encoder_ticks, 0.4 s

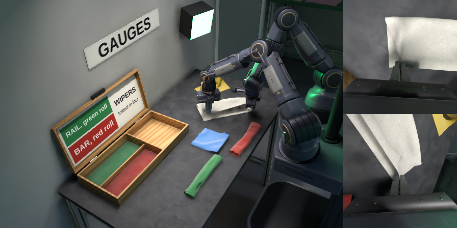R joints -31 49 -2 119 -66 50 65, 390 -120 42, 21 -43 -88, 35 -81 48, 2. L joints -44 71 -46 75 30 55 -46, 549 30 40, 0 0 -100, -73 -68 0, 2. Torso joints 492. Base. Camera -94 1193 1068, 48 -63 -62, -82 -56 -7
1692,2607,2023,3398,1296,2612,2786,2,1553,2853,1520,2899,2390,2676,1524,2,492,0,0,2048

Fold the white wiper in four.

1677,2626,2015,3403,1281,2604,2828,0,1555,2853,1523,2912,2390,2661,1517,0,492,0,0,2048
